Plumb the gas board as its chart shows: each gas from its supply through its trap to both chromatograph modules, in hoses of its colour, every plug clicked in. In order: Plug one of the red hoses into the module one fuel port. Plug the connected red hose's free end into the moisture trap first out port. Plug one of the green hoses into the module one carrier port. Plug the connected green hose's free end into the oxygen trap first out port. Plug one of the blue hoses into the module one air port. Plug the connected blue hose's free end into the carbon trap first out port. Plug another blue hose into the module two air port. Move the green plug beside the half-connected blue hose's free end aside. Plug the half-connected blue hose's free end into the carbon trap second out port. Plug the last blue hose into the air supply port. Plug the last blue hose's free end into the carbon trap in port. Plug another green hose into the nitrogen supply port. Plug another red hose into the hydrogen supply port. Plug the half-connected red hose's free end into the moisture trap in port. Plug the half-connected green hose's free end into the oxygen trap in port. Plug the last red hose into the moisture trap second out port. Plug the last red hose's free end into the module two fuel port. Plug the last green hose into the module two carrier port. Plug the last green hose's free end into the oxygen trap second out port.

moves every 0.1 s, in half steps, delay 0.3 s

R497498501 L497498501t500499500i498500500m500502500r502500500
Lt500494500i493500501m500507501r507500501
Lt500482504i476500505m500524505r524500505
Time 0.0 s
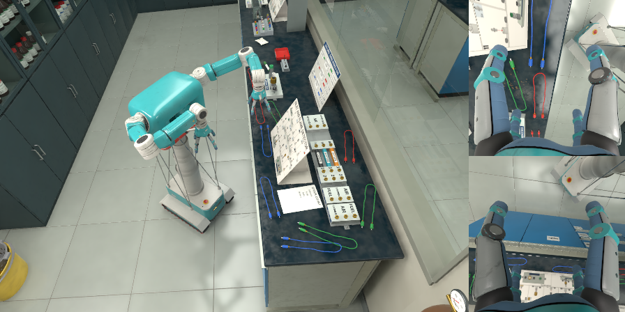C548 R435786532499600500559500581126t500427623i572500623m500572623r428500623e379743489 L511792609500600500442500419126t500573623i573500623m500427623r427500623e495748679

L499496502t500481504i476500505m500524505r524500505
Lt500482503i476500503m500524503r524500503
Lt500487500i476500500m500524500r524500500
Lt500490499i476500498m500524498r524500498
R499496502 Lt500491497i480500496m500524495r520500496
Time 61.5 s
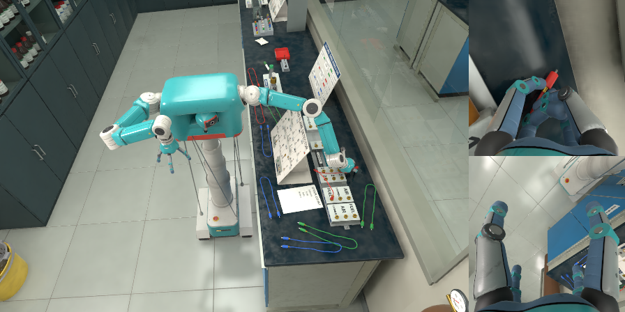C548 R405762484499600501600501503126t500427623i572500623m500572623r428500623e340734498 L638842523564571528557431544000t500485599i510500623m500517575r491500622e576753553

Li500500499r499500502
Li498500500m500500509r506500500
Li497500501r510500499
Li494500501r510500499
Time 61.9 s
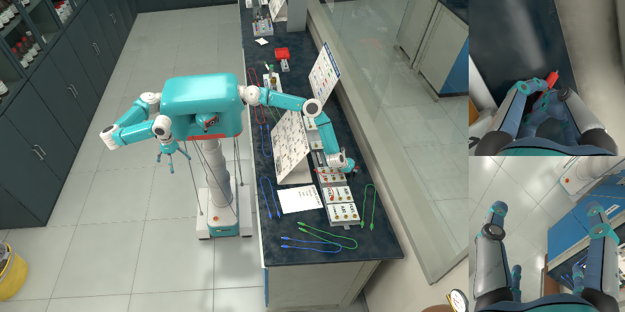C548 R405762484499600501600501503126t500427623i572500623m500572623r428500623e340734498 L638842523564571528557431544000t500485598i508500622m500516575r491500623e576753552

Lr510500498
Li492500498m500500508r510500496
Li492500496r509500494
hold
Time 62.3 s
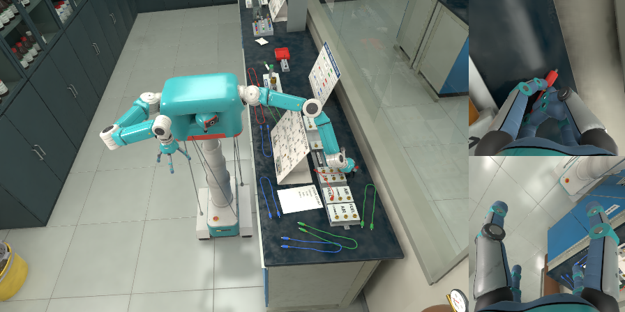C548 R405762484499600501600501503126t500427623i572500623m500572623r428500623e340734498 L638841523565570529556430544000t500485598i508500625m500516575r494500625e576754552

hold
hold
L492516499
hold
hold
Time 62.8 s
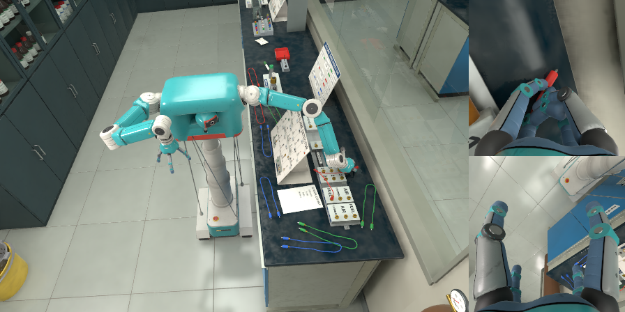C548 R405762484499600501600501503126t500427623i572500623m500572623r428500623e340734498 L638841523565570529556430544000t500485598i507500625m500516575r493500624e576754552

Li510500500m500502506r490500500
hold
Li510500500r490500500
Li511500501m500502506r488500500
Li504500501r495500501
Li501500501m500502506r499500501
Li498500500r502500501
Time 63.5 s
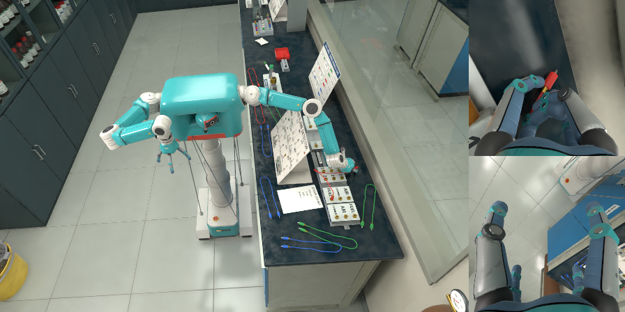C548 R405762484499600501600501503126t500427623i572500623m500572623r428500623e340734498 L638842523564571528557431544000t500485598i517500625m500516575r483500624e576753552

Li498500500
Lm500501507r502500500
Lm500501508
Lm500501508
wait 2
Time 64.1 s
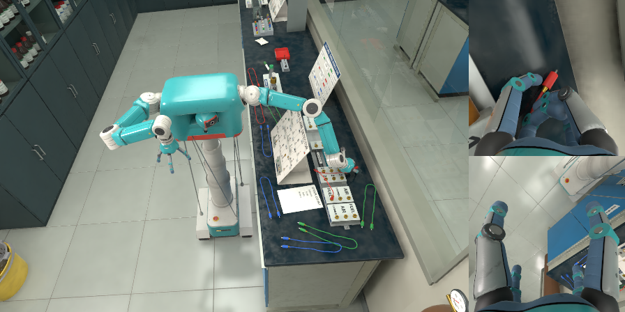C548 R405762484499600501600501503126t500427623i572500623m500572623r428500623e340734498 L638842523564571528557431544000t500485598i518500625m500517575r483500625e576753553

L490496502m500500509
L490480504
L493480501
L497486501m500501508r499500500
Li501500499m500501505r498500499
hold
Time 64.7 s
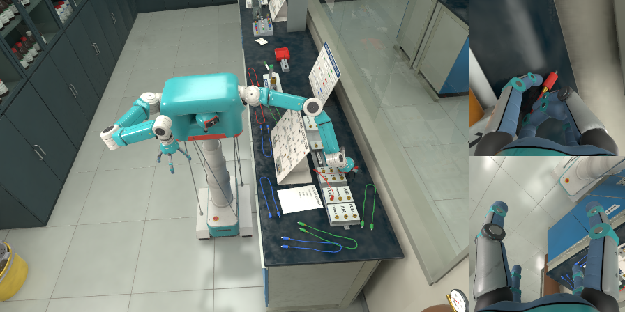C548 R405762483499600501600501503126t500427623i572500623m500572623r428500623e340734498 L636839523565570529557430543000t500485599i518500625m500516575r483500625e577751554

L501498503i502500498m500501504
Lr499500499
hold
hold
